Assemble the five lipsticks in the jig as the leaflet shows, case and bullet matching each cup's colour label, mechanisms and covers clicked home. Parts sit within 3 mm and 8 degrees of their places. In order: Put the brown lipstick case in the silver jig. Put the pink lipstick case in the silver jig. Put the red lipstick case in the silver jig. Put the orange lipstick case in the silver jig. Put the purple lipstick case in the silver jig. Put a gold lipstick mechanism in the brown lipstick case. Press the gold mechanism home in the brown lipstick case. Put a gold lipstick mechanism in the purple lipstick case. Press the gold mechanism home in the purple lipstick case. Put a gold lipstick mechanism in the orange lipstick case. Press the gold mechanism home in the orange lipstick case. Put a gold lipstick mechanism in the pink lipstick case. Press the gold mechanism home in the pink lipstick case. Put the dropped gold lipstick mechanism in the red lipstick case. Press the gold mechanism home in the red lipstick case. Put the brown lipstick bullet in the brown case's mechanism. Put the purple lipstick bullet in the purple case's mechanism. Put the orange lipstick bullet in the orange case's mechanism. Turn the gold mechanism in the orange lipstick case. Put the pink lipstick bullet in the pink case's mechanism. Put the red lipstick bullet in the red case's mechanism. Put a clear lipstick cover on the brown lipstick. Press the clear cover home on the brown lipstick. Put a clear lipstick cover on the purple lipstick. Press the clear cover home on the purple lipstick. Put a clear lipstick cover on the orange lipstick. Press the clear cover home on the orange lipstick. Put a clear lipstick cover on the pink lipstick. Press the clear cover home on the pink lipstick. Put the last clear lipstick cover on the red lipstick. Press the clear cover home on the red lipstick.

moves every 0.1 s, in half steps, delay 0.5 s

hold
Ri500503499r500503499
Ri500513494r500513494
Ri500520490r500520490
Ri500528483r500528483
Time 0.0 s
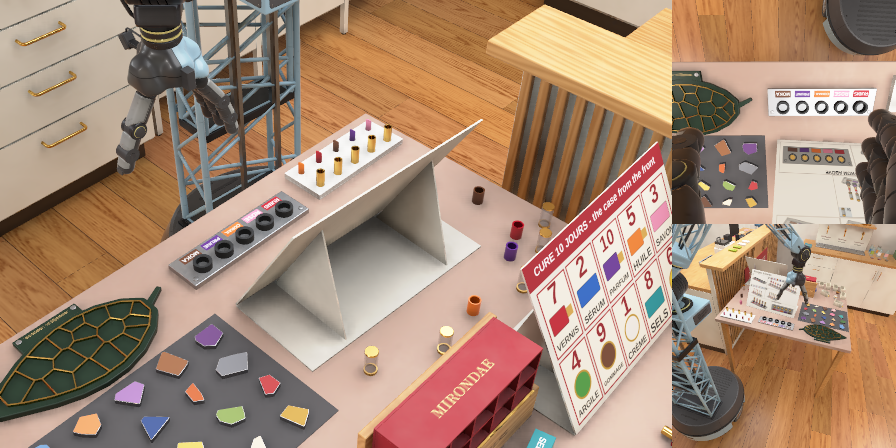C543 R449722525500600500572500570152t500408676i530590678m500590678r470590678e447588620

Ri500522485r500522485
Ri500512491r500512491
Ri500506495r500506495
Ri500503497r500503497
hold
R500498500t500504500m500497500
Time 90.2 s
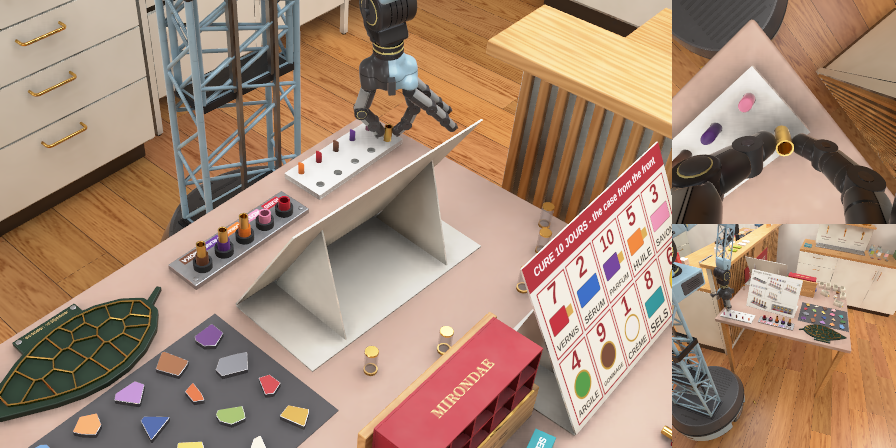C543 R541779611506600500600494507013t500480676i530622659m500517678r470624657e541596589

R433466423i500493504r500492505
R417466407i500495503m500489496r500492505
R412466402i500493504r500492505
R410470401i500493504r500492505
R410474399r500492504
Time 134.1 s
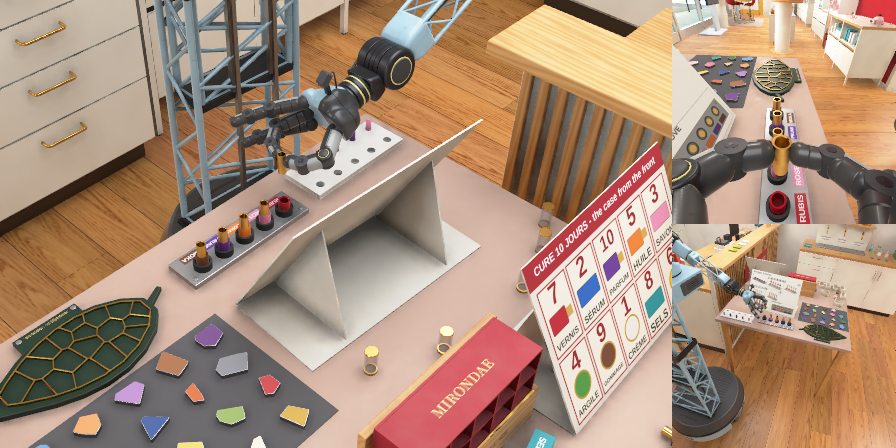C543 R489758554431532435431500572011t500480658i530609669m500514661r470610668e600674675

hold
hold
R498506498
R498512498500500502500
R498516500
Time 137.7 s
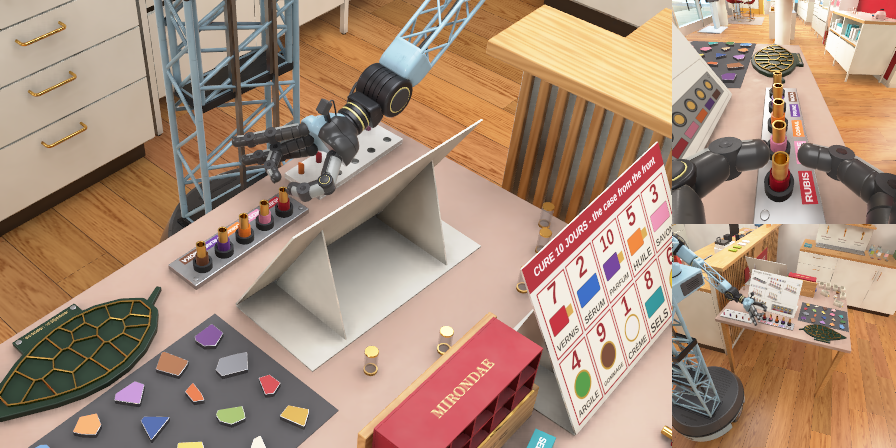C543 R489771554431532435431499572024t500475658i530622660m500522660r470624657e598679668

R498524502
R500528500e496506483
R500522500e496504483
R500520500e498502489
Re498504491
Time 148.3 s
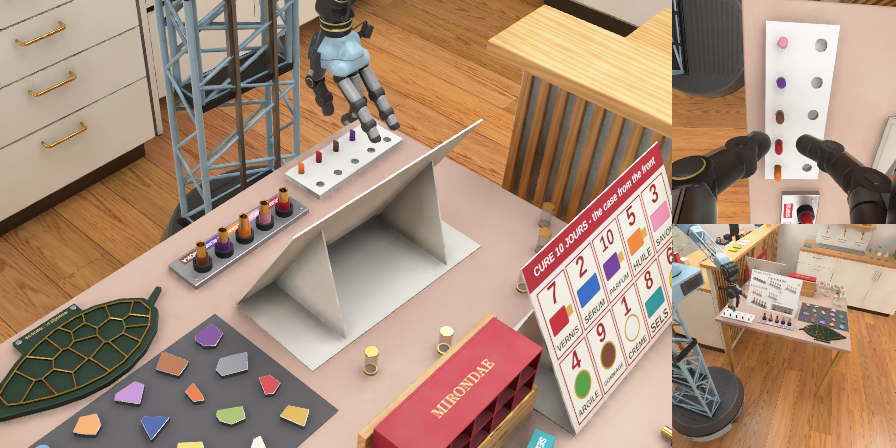C543 R514763601503600497573496432025t500475676i530618663m500523678r470624657e600638655

Ri500502498e470424444
Re467428445
Re465430447
Re461432446
Re458436448
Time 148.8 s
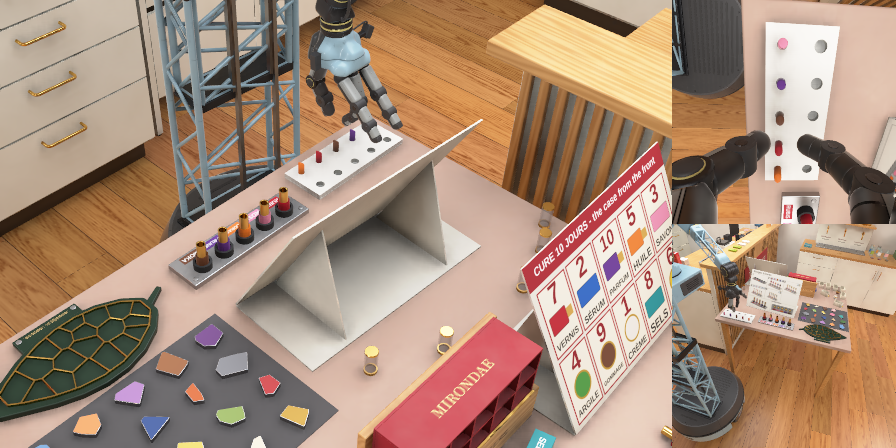C543 R514763602503600497573495432025t500474676i530623658m500523678r470625657e598633652

Re456440449
Re452440448
Re450444450
Re449450452
Re449454454
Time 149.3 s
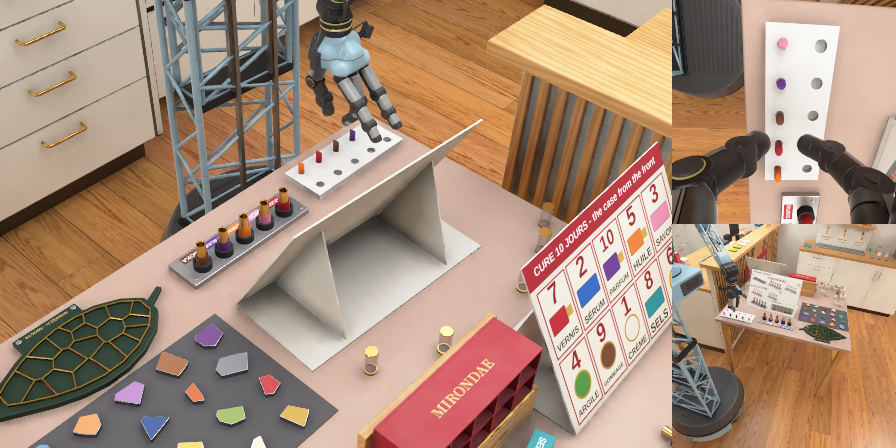C543 R514763602503600497573495432025t500474676i530623659m500523678r470625657e590615638

Re447456453
Re447460455
Re446462457
Re446466457
Re446468459
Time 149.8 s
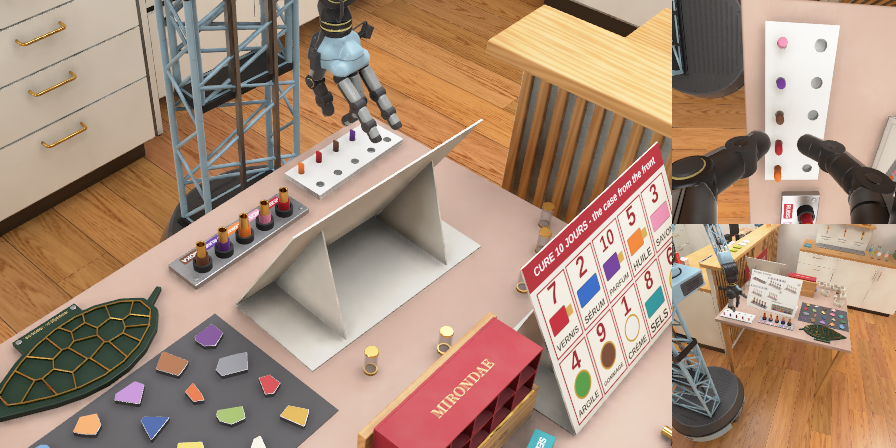C543 R514763602503600497573495432025t500474676i530623659m500523678r470625657e578601625

Re447472461
Re448474466
Re448476466
Re450478468
R498498500e452482469
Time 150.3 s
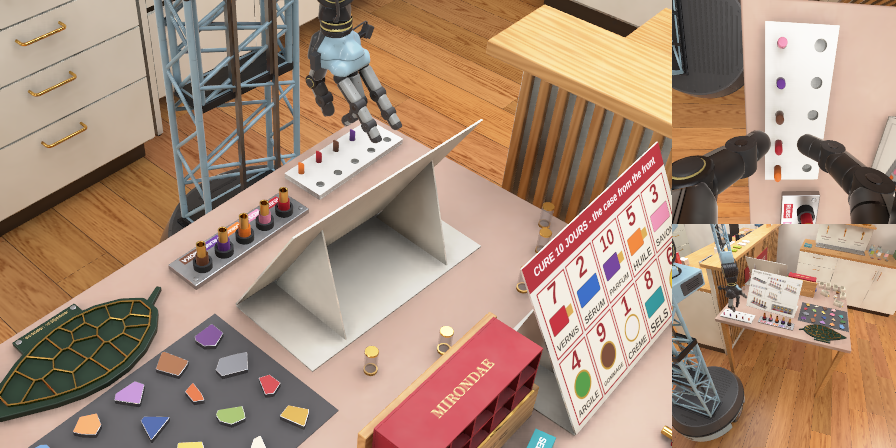C543 R514763602503600497573495432025t500474676i530623659m500523678r470625657e565591614

Re453484471
Re455486473
Re456488476
Re456490476
hold
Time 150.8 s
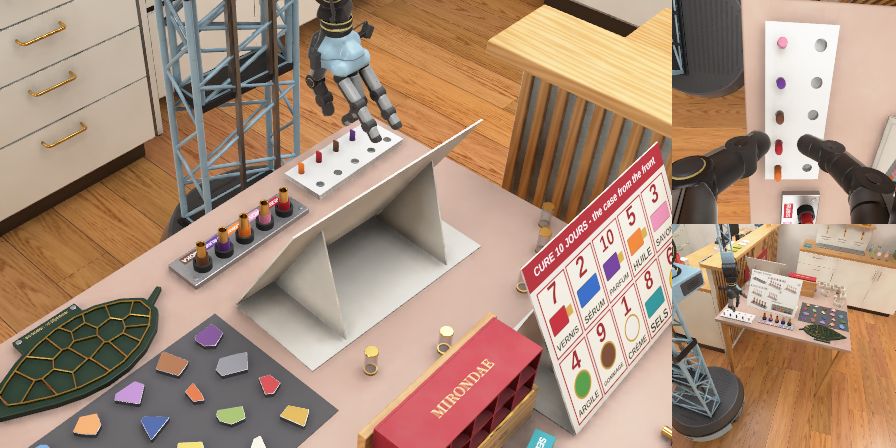C543 R514763602503600497573495432025t500474676i530623659m500523678r470625657e552585605

hold
hold
hold
R498506500498500498500
R498526500497500497500
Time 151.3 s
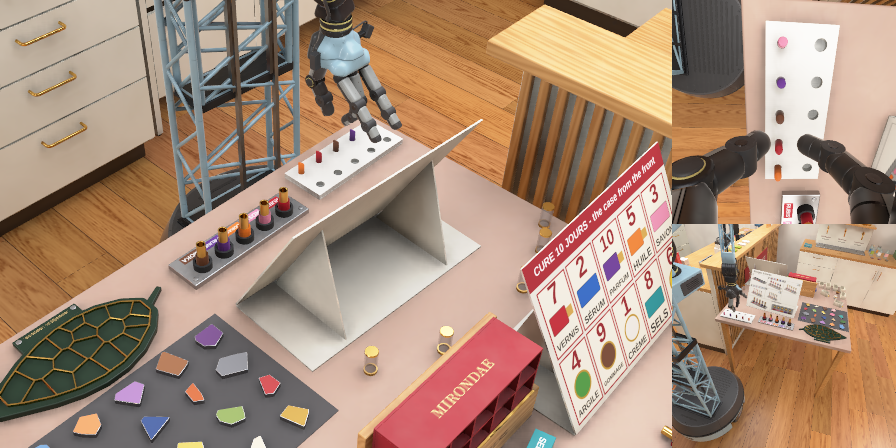C543 R514763602503600497573495432025t500474676i530623659m500523678r470625657e542582599

R498546502495500495500
R498550500
R496538499
R498520500
R500506502498500500500
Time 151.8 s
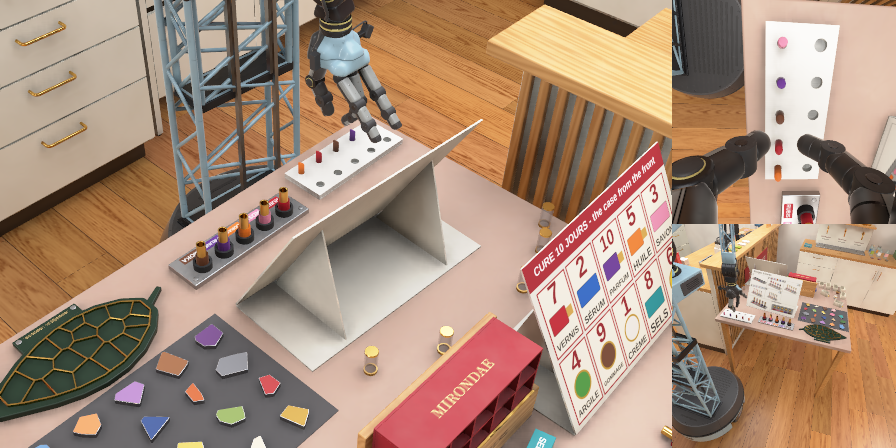C543 R514763601504600496573495432025t500474676i530623659m500523678r470625657e541582598

hold
R500500500
R500502500t500502500i500502498m500499500
R500512500m500498499
R500522500t500505499i500499500m500493498r500495504
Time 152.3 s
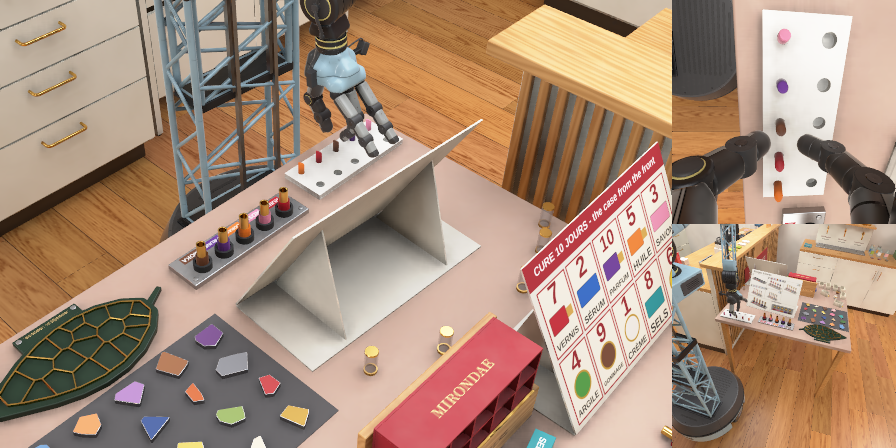C543 R513773601506600495573492432025t500474676i530623659m500523678r470625657e546595594

R500530500t500503500i500502498m500498500r500501500
R500530500t500505500m500496501
R500524500t500504500r500502498
R500518500t500504500m500496500
R500510500t500504500i500504496m500495500
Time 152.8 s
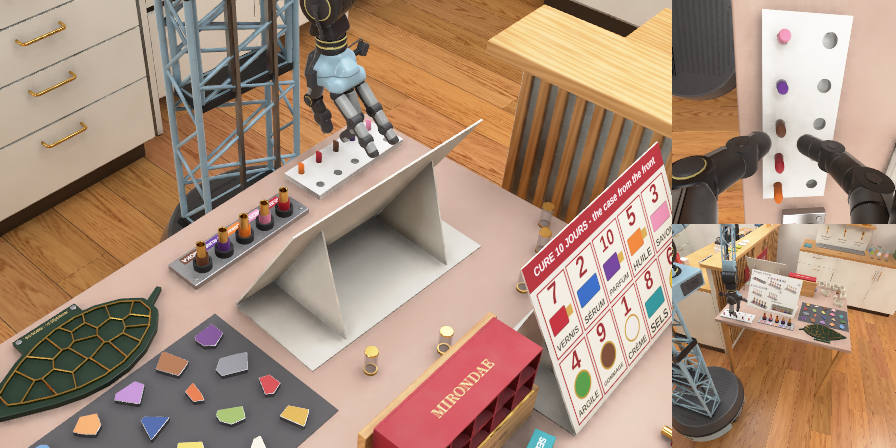C543 R514774602506600494573491432024t500476676i530622659m500523678r470625657e547596594

Rt500501500m500498500
Rt500504499i500502498m500494498r500498503
Rt500504498i500497502m500493497r500494505
R500496500t500503499i500496503m500496498r500493506
R500484500t500503499i500497502m500496499r500492506
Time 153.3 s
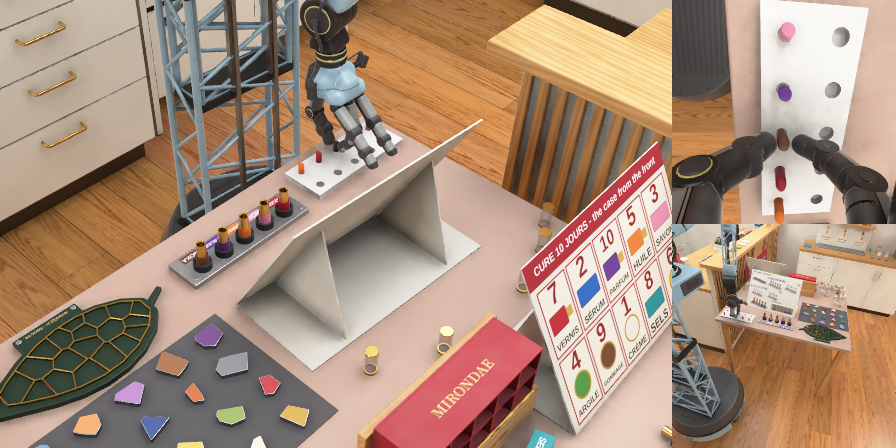C543 R514780601506600494573491432013t500481676i530621660m500517678r470624657e550604592

R498468498500498500500r500492506
R493458486500492500500i500502498r500492506
R485456468500484500500m500495498r500493505
R468458440500468500500t500504499i500504497r500492505
R454460414500456500500t500505499i500503498m500493498r500493504
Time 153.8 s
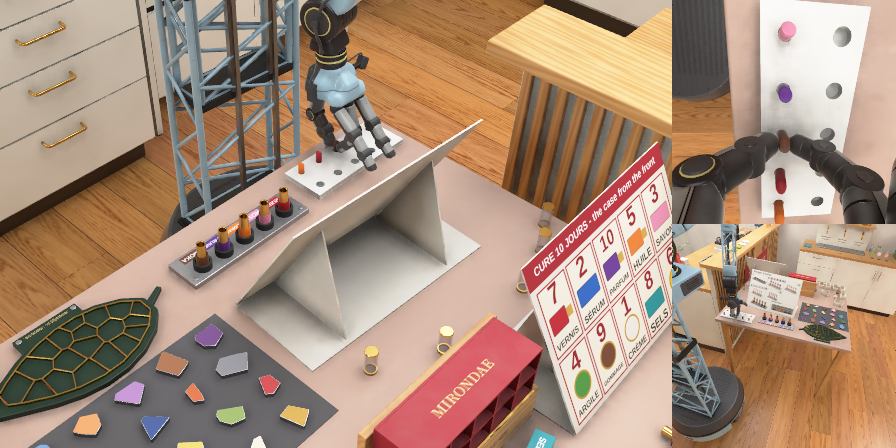C543 R514781601506600494573491432008t500483675i530614666m500514677r470620661e550604592

R443466405502450500500t500506498i500502499m500492497r500492504
R441474409502452500500i500500499m500491497r500492504
R443480415500456498500t500507497i500499500m500490496r500493504e380470467
R447486425500460498500i500498501m500489496r500494503
R448490431500464500500i500492504e424490481
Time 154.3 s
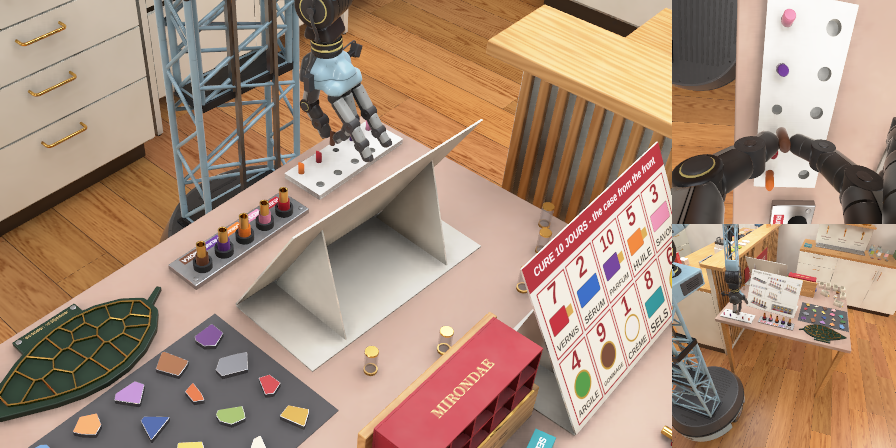C543 R511771595507600494580491441008t500483675i530609670m500514677r470608669e541592592

R446492430500464500500i500492505e486508491
R438492418500458500500e536528494
R431492407500450500500i500494503r500499501e532538487
R423492397500444502500i500497501
R418494391500442502500
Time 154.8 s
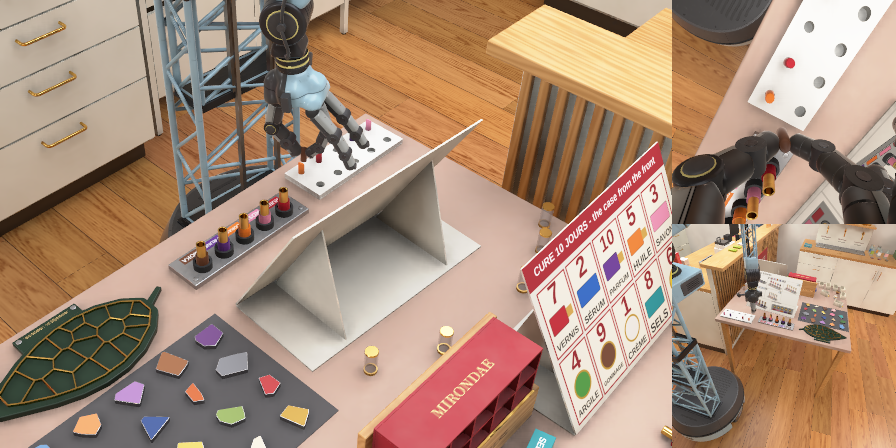C543 R497765573509600498597491479007t500484675i530608669m500514677r470598675e512582584

R420494390498442500500i500498501
R422494392498442500500i500497501
R423496395498444502500e456544470
R428498402498450502500
R447504425498462500500
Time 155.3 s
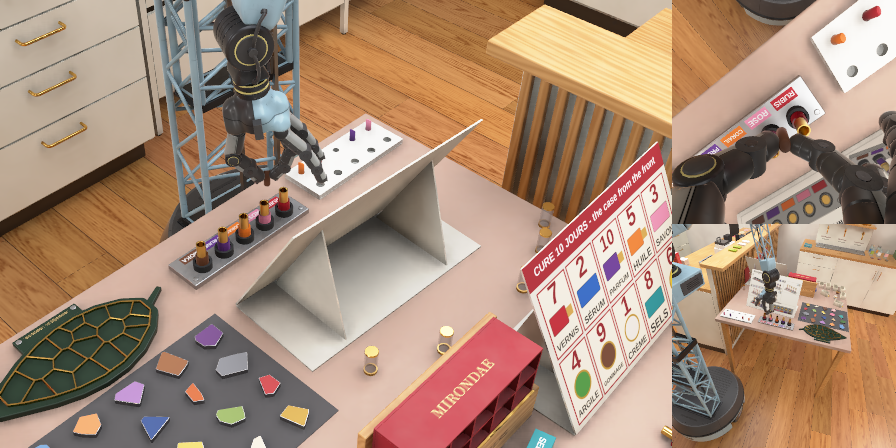C543 R480763551509600502598491519006t500484675i530598675m500514677r470595676e512589580

R466508451498474500500
R482508478498488502500
hold
R502500500
hold
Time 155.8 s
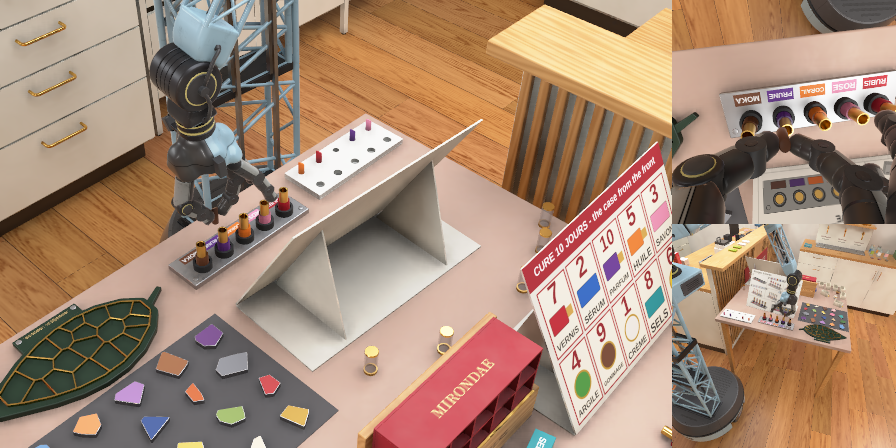C543 R460762524507600507576490564006t500484675i530595676m500514677r470595677e503601572

hold
hold
R502498498498500491500
R505500495495500485500
R499504496497500487500
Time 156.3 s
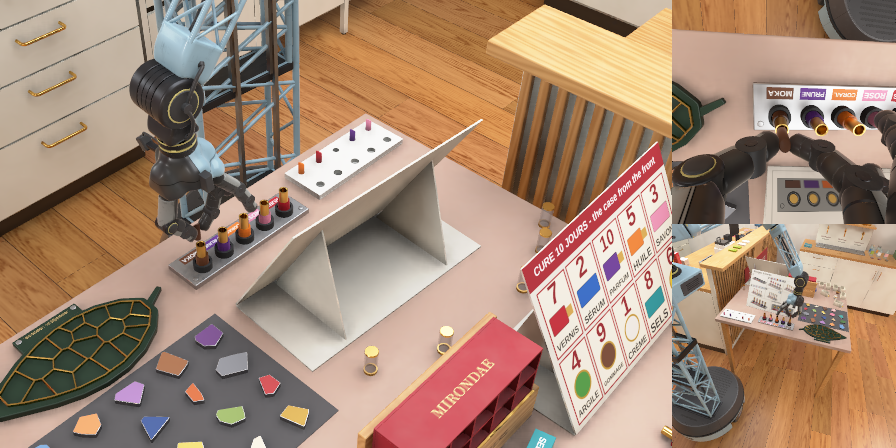C543 R455763518506600507568491573006t500484675i530595676m500514677r470595677e500605570

R500512500
R502516500
R504518501
R500520500
R500524502
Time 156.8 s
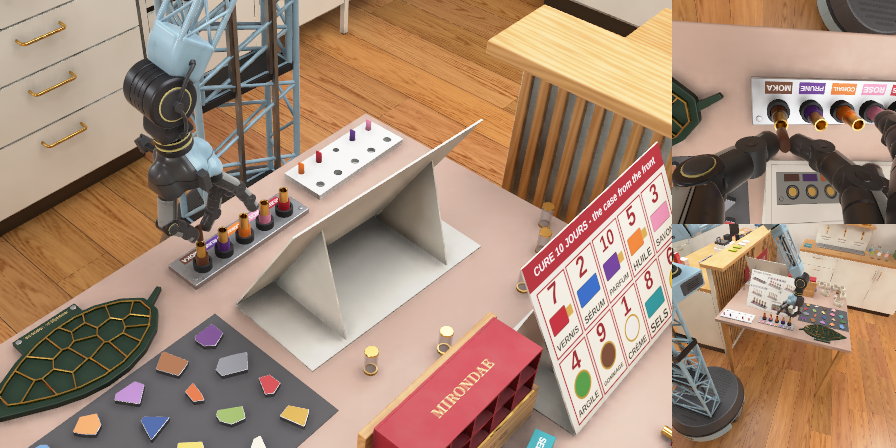C543 R456763517512599505568488573006t500484675i530595676m500514677r470595677e495604569

R500526500
R500522500
R500514500t500504499
hold
hold
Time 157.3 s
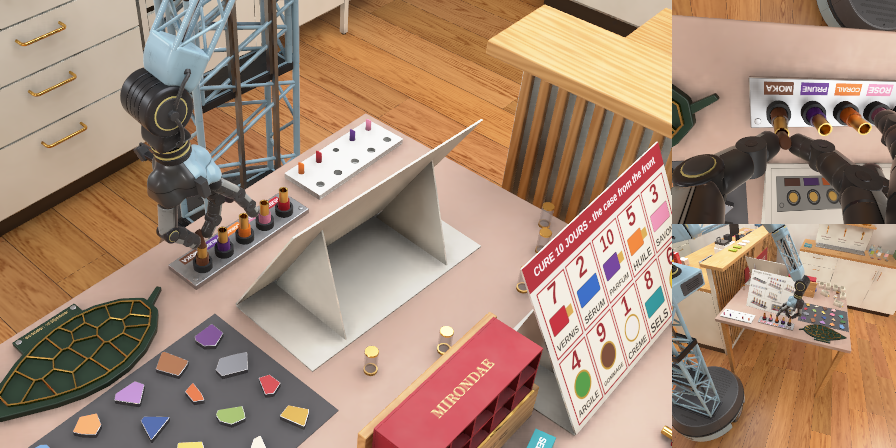C543 R456767517513599505567487573006t500485675i530595676m500513677r470595677e493607568

hold
R498506502
R498502502e492496500
R498500502
R498496502
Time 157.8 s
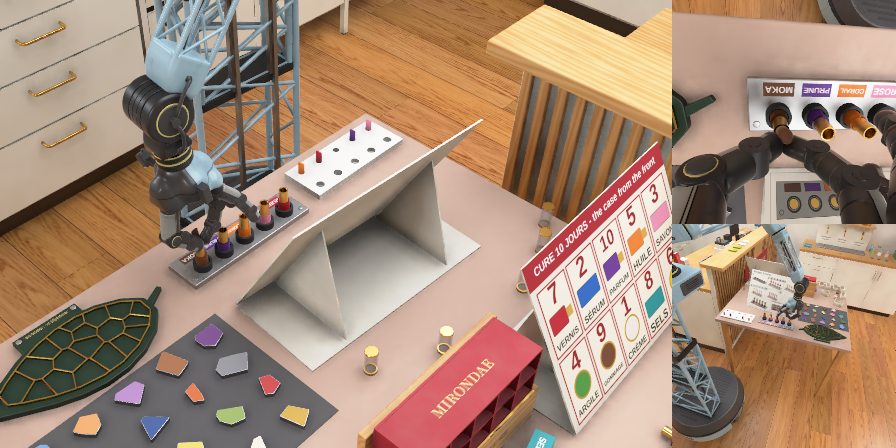C543 R456770517514599505567487573000t500488674i530595676m500508674r470595677e493609567

R498492502t500503499
R498490500t500502500i500499500m500497500
Rt500499501i500503499m500502501r500503498
Rt500497502i500523487m500505503r500522487
Rt500497501m500505502
hold
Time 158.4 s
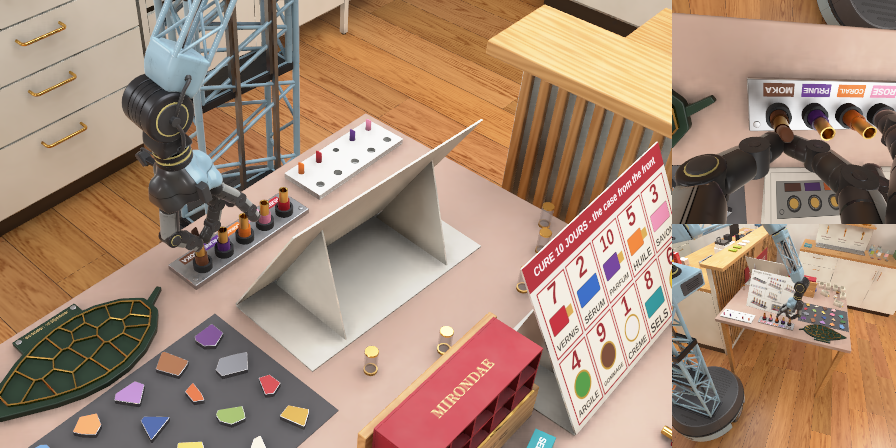C543 R456769517514599505567487573000t500488674i530595676m500508675r470595677e492608568

Ri500511491r500514489
Ri500509492r500510492
Ri500507494
Rt500497500m500502500
Rt500494500m500506500
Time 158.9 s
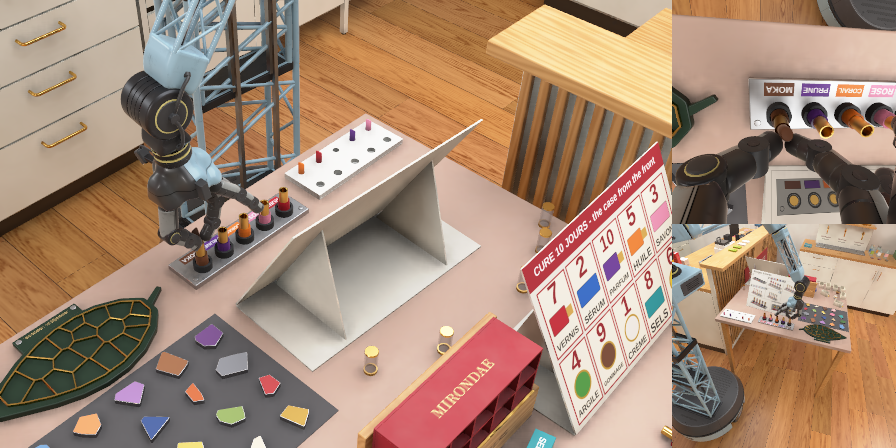C543 R456768517513599505567487573002t500486676i530612667m500512678r470611667e492607568

Rt500491500m500509500
Rt500493500m500507500
hold
hold
hold
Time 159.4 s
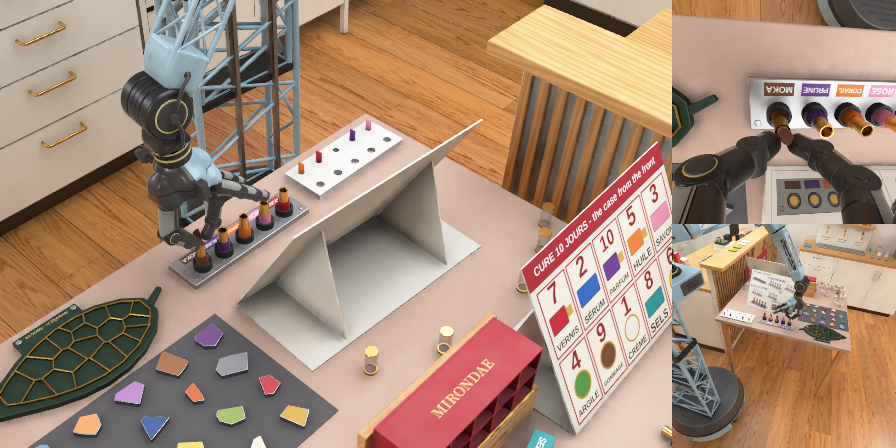C543 R456768517513599505567487573006t500484676i530625657m500514678r470625657e492607568

hold
R500482500t500498500m500502500
R503468503500502500500
R513466517500508500500
R527480537500516500500
R545496563502528502500
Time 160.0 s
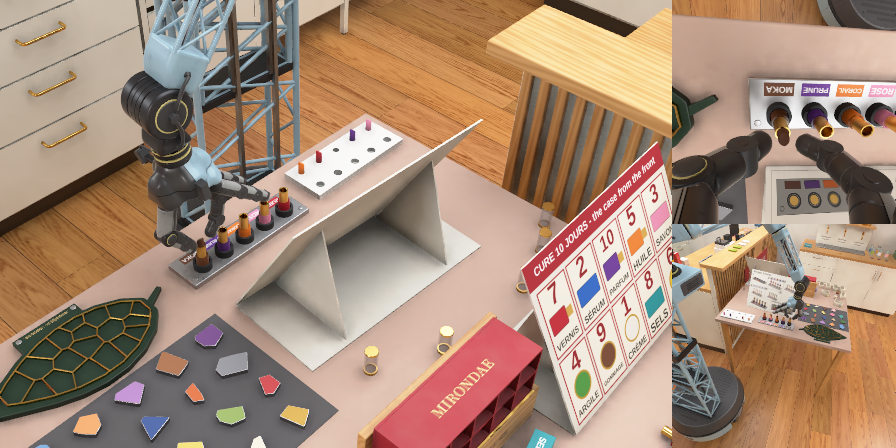C543 R456768517513599505567487573023t500476676i530625657m500522678r470625657e492607568

R561504585502540502500e536456524
R571508602502548502500e533450528
R574506607502552500500
R576506609502552500500
R576506607504550501500
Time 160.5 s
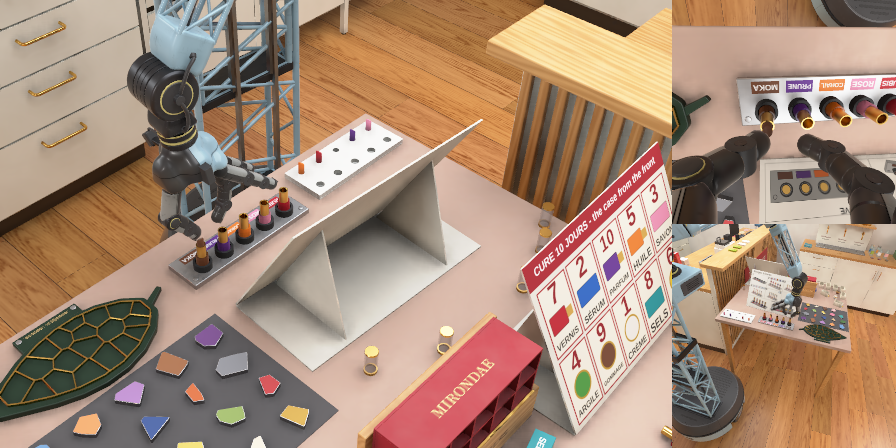C543 R459762522514599503573488567026t500474676i530625657m500524678r470625657e495601570

R569504602504546501500
R565506593504542501500e502472517
R559506585504538501500e497480512
R553506575502536500500
R549506573502534500500
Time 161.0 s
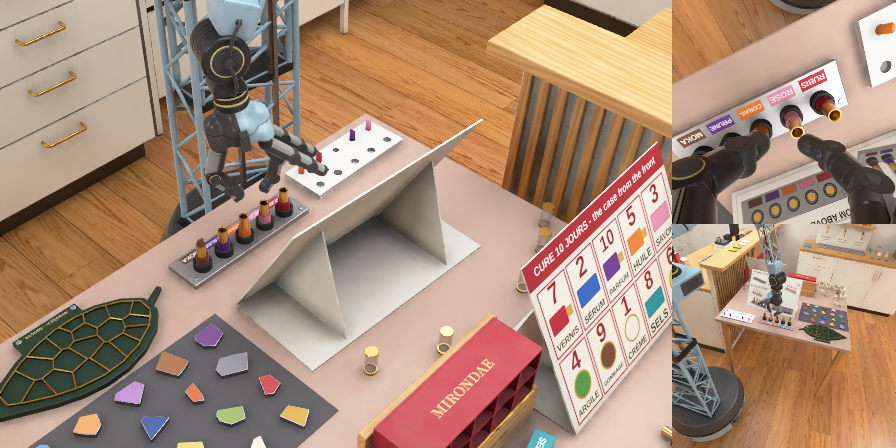C543 R478764547512599498595489529026t500474676i530625657m500524678r470625657e502589577

R557508576502536500500
R564508588502542500500
R570508600502546500500
R575510605504548501500
R575514605504548499500
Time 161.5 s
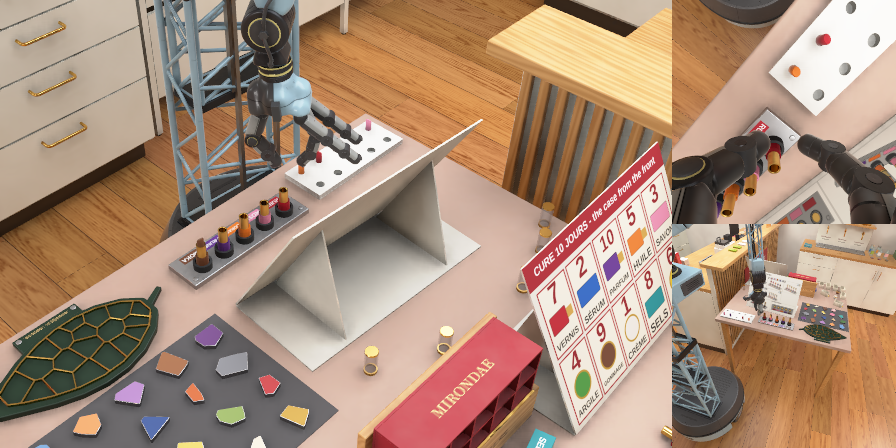C543 R493765570510599496599490493026t500474676i530625657m500524678r470625657e506583582

R569518602502548498500
R560522589502542500500e595534544
R545524563502530500500
R526520539500518500500
R511510515
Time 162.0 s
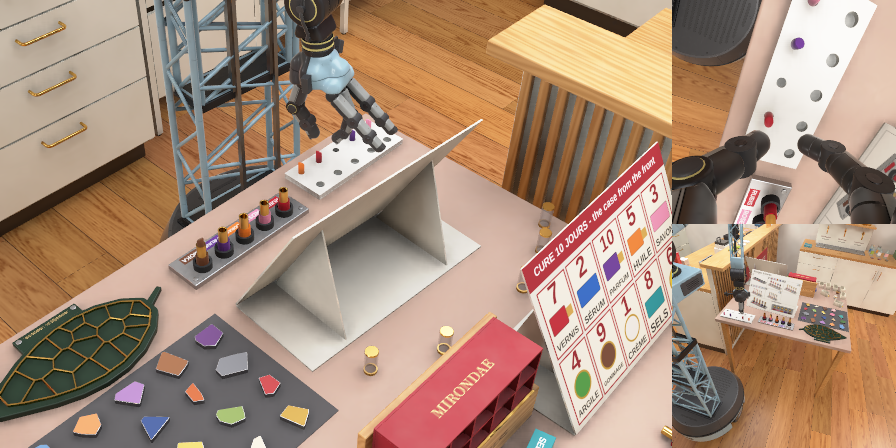C543 R510768593508600495589491455026t500474676i530625657m500524678r470625657e531586590

hold
hold
hold
R498512500t500503500m500497500
R500524500502500498500t500503499i500499501m500496499r500499501
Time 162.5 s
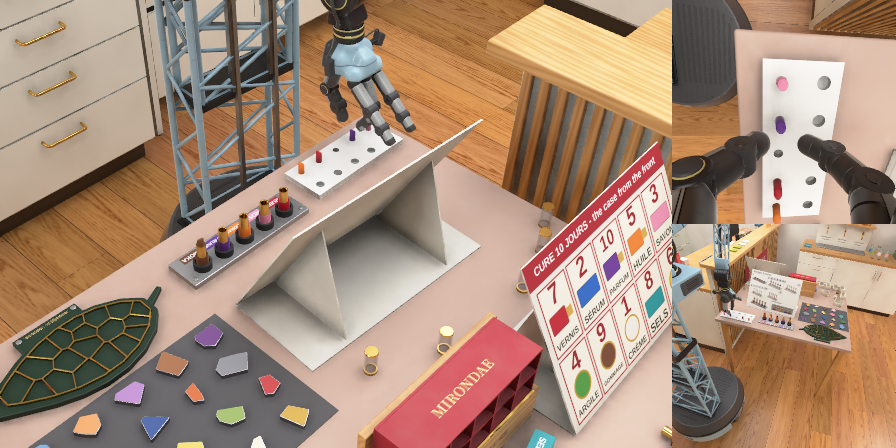C543 R522773611506600493572491432026t500474676i530625657m500524678r470625657e551594599

R502532500t500501500i500499500m500499500r500499500
R500530498t500503500m500497500
R500524500t500504500m500496500r500501499
R500518500i500503497m500495500
R500510500t500504500m500495500
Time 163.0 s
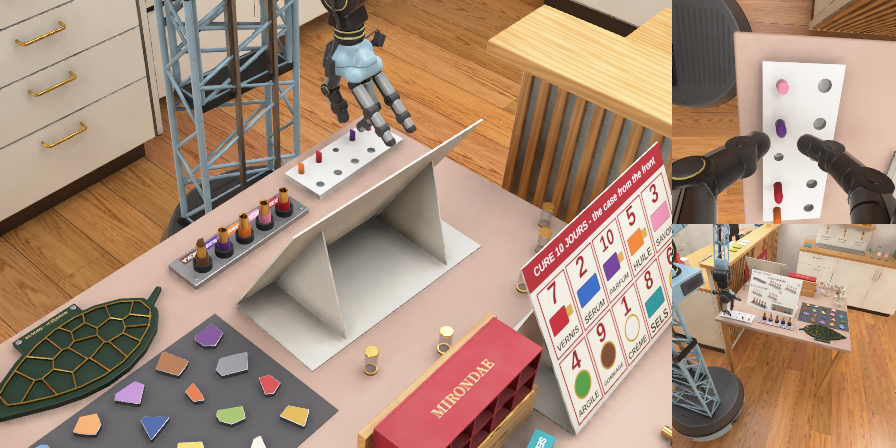C543 R522774611506600494573491432024t500475676i530625657m500523678r470625657e553595599

Rt500504500m500496500
Rt500504500m500497500
Rt500501500r500502498
R500498502t500502499i500503497m500494498r500500499
R500484502t500502499i500499501m500493497r500496503
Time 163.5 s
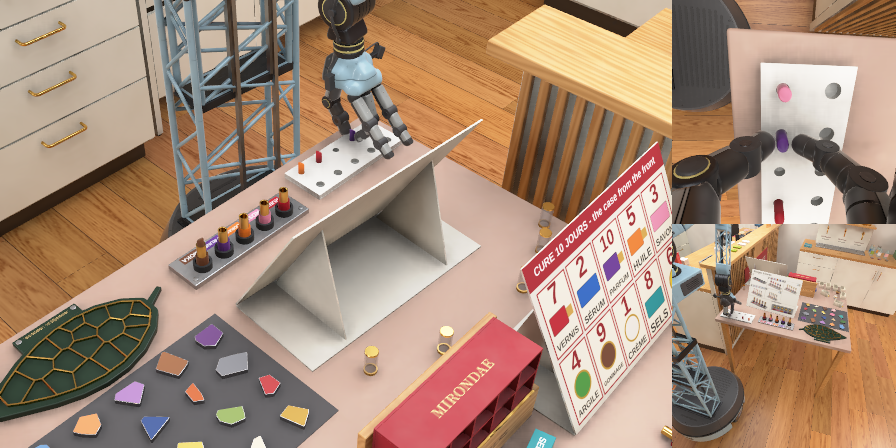C543 R522781611507600494573491432015t500479675i530620662m500517678r470622659e553603596

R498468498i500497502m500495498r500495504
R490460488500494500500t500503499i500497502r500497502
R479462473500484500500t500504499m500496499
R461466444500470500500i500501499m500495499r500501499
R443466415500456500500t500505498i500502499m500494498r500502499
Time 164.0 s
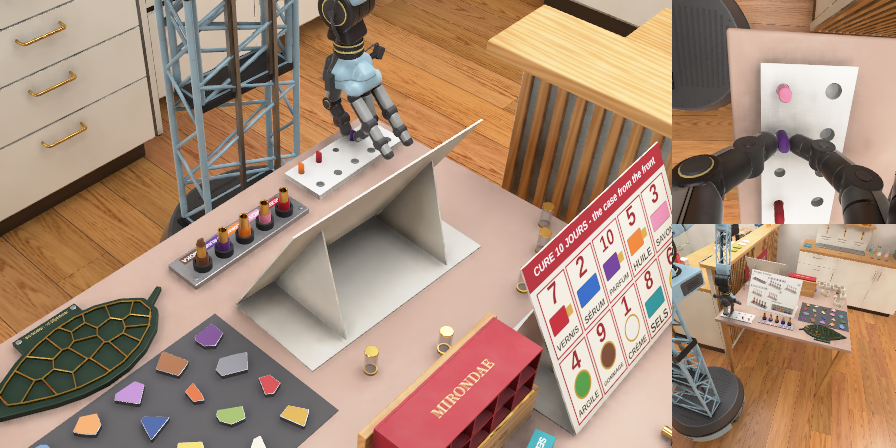C543 R522781611507600494573491432009t500482676i530619662m500514678r470621661e554603596

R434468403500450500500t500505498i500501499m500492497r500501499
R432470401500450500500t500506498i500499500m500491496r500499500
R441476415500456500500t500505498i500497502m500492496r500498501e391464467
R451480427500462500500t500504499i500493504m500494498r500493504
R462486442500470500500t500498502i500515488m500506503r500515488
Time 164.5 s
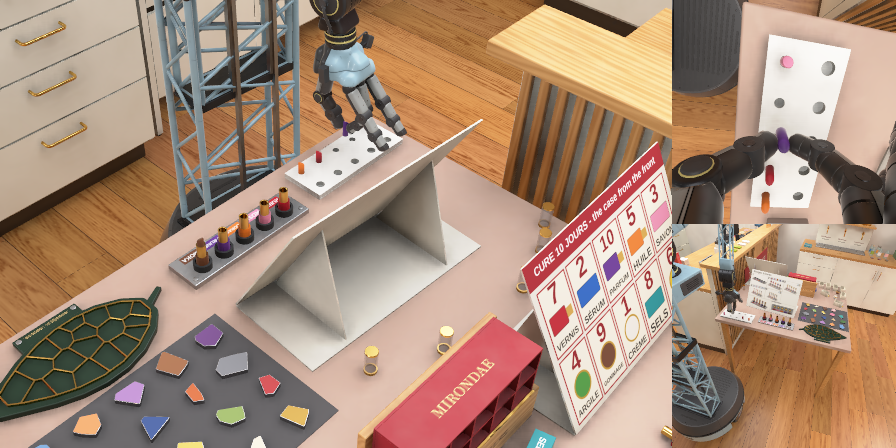C543 R517771603508600495582491444008t500482676i530611668m500514678r470610669e546593595

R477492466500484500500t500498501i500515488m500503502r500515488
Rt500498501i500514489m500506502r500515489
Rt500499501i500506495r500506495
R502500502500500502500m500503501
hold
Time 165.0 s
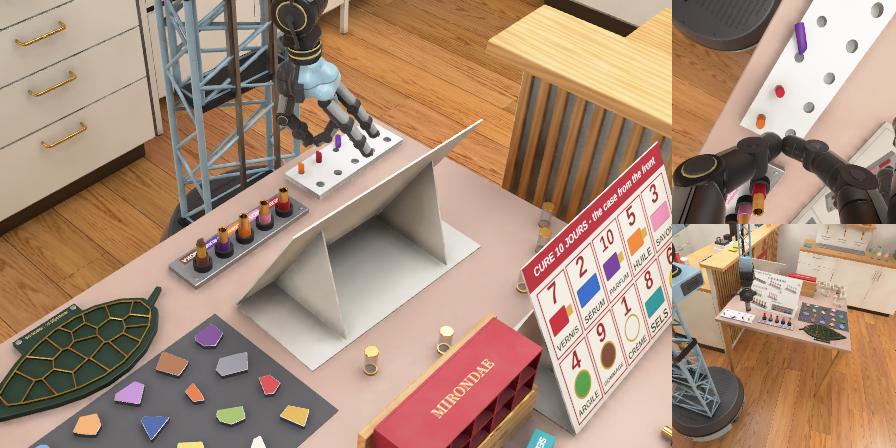C543 R502765581509600499598491480000t500487674i530607670m500507675r470607670e518582586

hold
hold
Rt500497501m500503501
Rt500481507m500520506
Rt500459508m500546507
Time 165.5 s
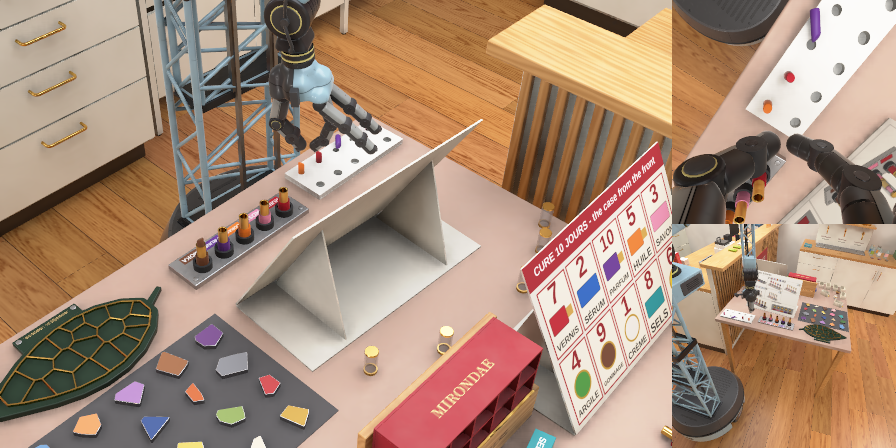C543 R500764579509600499598491485005t500484676i530625657m500513678r470624657e511581584

Rt500441504m500562502
Rt500446497m500550497
Rt500460493m500536493
Rt500475492m500518494
hold
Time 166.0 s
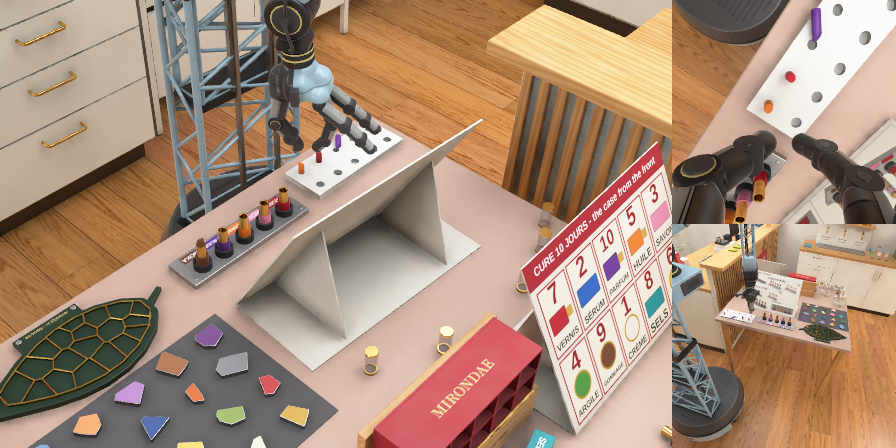C543 R500764579509600499598491485025t500475680i530625657m500524682r470624657e511581584

hold
R501494504500512500500t500499498m500499499
R504490509498526500500t500505499m500494500
R509492516498546502500t500508499m500491500
R512498521498562502500t500510499m500490500
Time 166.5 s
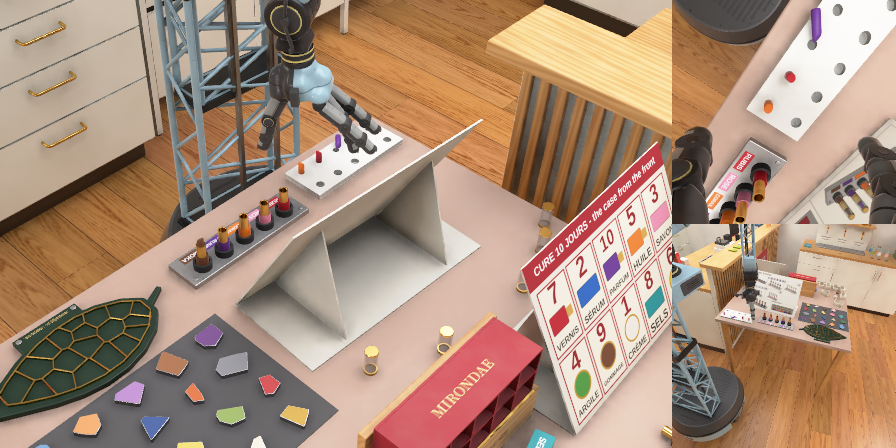C543 R500764579509600499598491485152t500412678i530625657m500588679r470624657e511581584

R515504524497574503500t500510500m500490500
R513508525497576503500t500508500m500490500
R515510526497576503500t500507500m500490500
R515508526497576503500t500506500m500489500
R515508524499578506500t500507500m500489500
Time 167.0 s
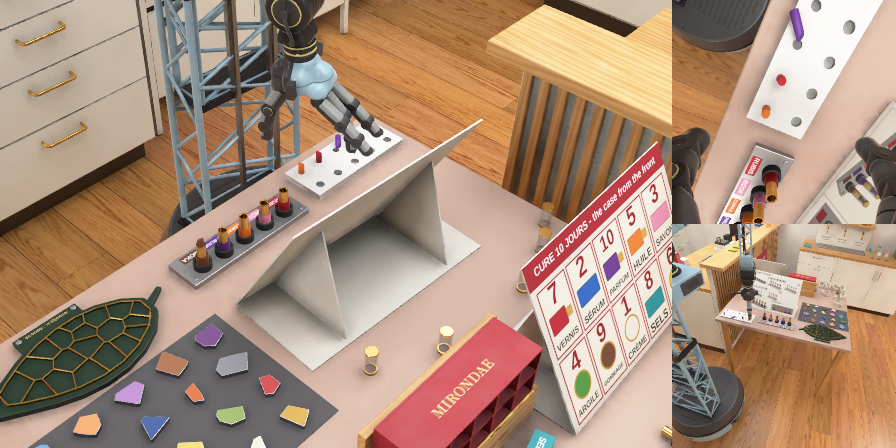C543 R501763581508600496592492462143t500416676i530625657m500582678r470624657e514580586

R515508524499578506500t500507500m500489500
R517508524501576506500t500508500m500489500
R515506526501576506500t500508500m500488500
R515504524501576504500t500509500m500488499
R513504523503576505500t500509499m500488493
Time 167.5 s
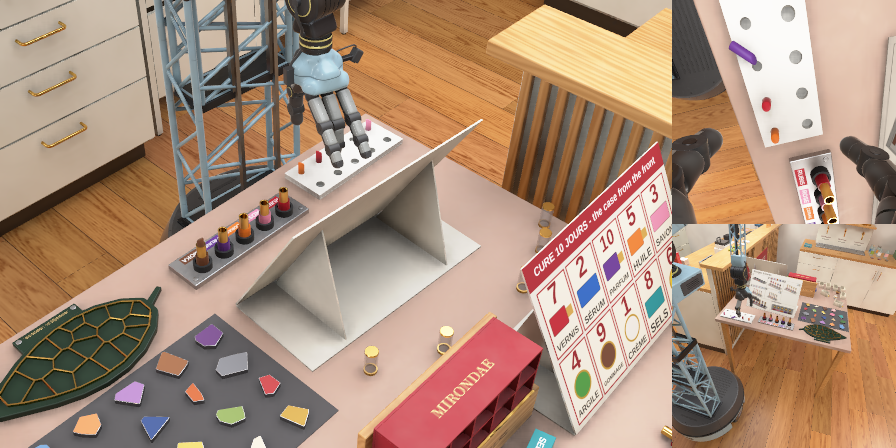C543 R504765587500600491547492412115t500427676i530625657m500566678r470624657e525582589

R514502522503576505500t500509499m500489488
R514502522505576505500t500509500m500490485
R515502524505576503500t500509500m500491488
R513502523503576503500t500510497m500490494
R512502521504576501500t500511491m500490497
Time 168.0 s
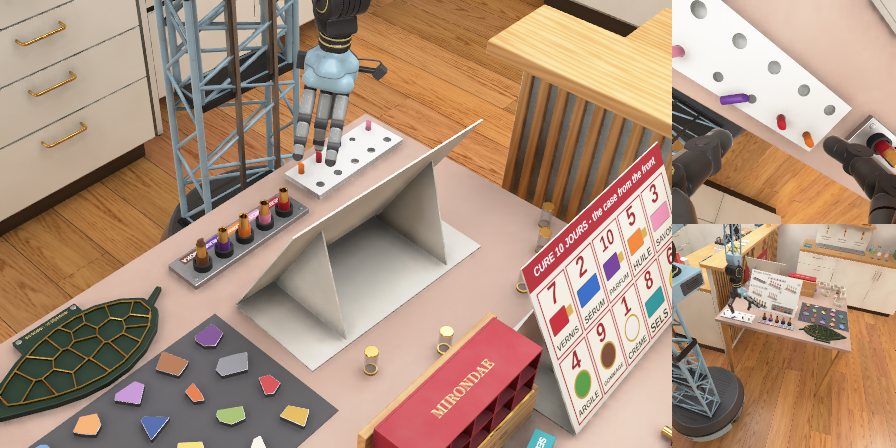C543 R508766593490599495479493402087t500438676i530625657m500548678r470624657e532583592

R512502521504576501500t500511486m500494499
R512504521506574499500t500511485m500495500
R510506521506570499500t500510489m500497500
R509508516504556499500t500509495
R506510512502538498500t500507499
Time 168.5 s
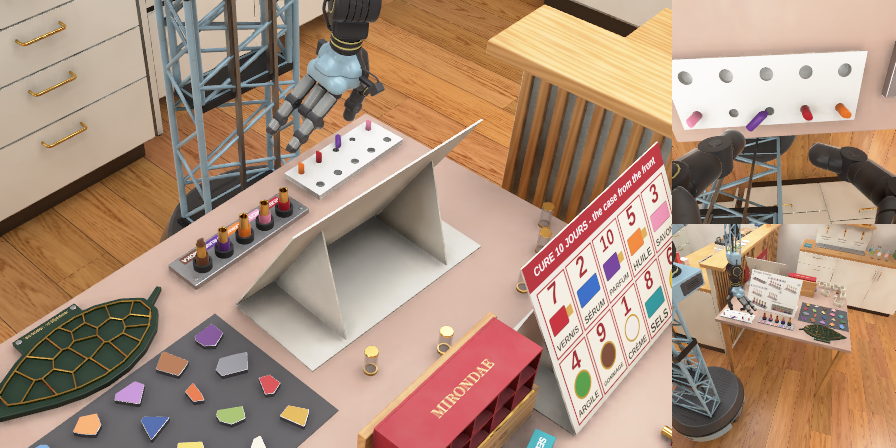C543 R511767599487599507422494438056t500451675i530625657m500531661r470624657e532583592

R503506507500520498500t500506501m500499500
Rt500505501
Rt500503500i500499501m500498499r500499501
Rt500504499i500496504m500495498r500495504
R500504500t500501500i500500499m500500501r500501500
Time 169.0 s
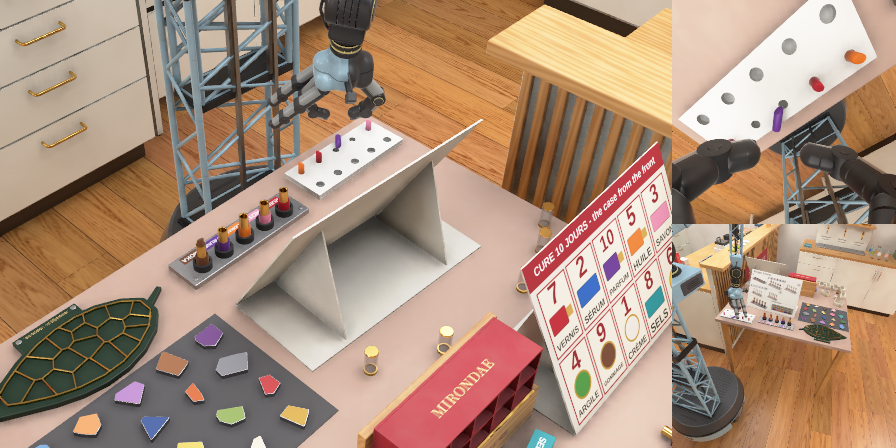C543 R514769605494598517400495493033t500468657i530625657m500524660r470624657e523584587

R500522500t500501500i500500499m500498500r500501500
R500540500i500503497m500502501r500503497
R500548500m500502500r500501499
R500544498r500501499
R500526500500498500500r500504496
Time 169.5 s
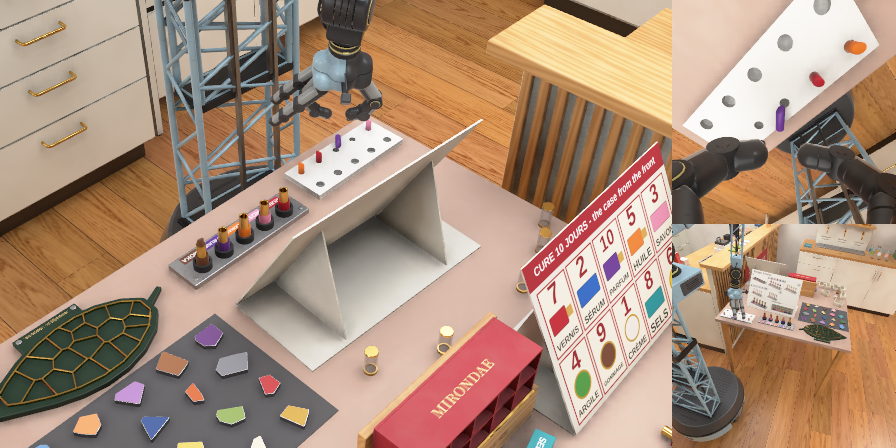C543 R515769605495598517400496498024t500474658i530623658m500521659r470622659e519585585

Ri500505496
R502500500r500503497
Ri500503497r500502498
R500502500t500502500m500498500
R501510504i500499501m500498499
